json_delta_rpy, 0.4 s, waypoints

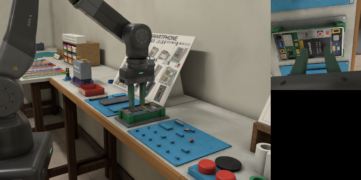R 468 62 53, 0 0 -100, -92 -39 0, 30. Camera 340 -779 333, 14 95 -27, 99 -14 0

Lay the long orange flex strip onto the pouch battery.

{"arm": {"position": {"x": -47.9, "y": 82.1, "z": 11.5}, "rotation": {"roll": 0.0, "pitch": 0.0, "yaw": 0.1}, "grip": 0.64}}
